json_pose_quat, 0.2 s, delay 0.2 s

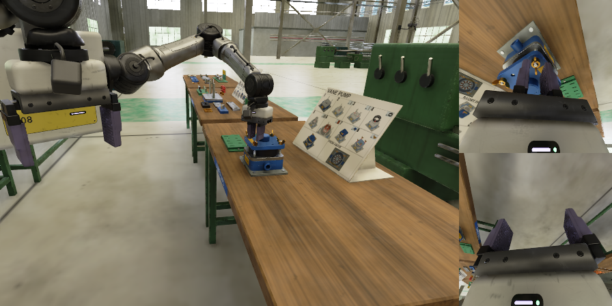R 519 -78 1131, 0 0 -100, 0 -100 0, 94. L 301 556 961, 0 -1 -100, -98 -21 0, 22. Camera 911 -175 1256, -66 66 -36, 70 72 2
{"right": {"position": [0.519, -0.078, 1.131], "rotation": [0.000, 1.000, 0.000, 0.000], "gripper": 0.094}, "left": {"position": [0.301, 0.556, 0.961], "rotation": [0.002, 0.777, -0.630, 0.002], "gripper": 0.022}}

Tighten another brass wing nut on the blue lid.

{"right": {"rotation": [0.000, 1.000, -0.001, 0.000]}, "left": {"position": [0.278, 0.572, 0.985], "rotation": [-0.002, 0.852, -0.523, 0.000], "gripper": 0.014}}
